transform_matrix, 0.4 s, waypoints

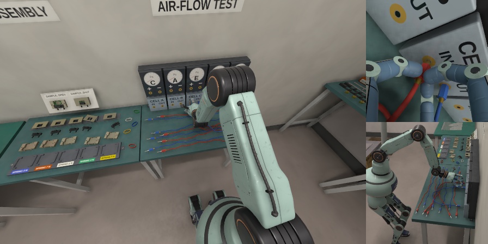R 654 29 49, 92 -3 -40, 18 -86 48, 6, tips 0 -15 133, 3 2 128, -13 7 134. Base. Head -10 54. Camera 45 197 693, 58 -10 -81, -17 -98 0
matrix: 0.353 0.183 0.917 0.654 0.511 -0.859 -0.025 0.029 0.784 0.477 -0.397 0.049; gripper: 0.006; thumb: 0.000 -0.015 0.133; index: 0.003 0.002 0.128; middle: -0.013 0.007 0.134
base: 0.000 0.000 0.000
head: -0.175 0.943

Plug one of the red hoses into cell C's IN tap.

matrix: 0.353 0.181 0.918 0.660 0.510 -0.859 -0.027 0.028 0.784 0.478 -0.396 0.049; gripper: 0.000; thumb: 0.000 -0.001 0.124; index: -0.006 -0.003 0.120; middle: 0.007 -0.004 0.118
head: -0.177 0.940
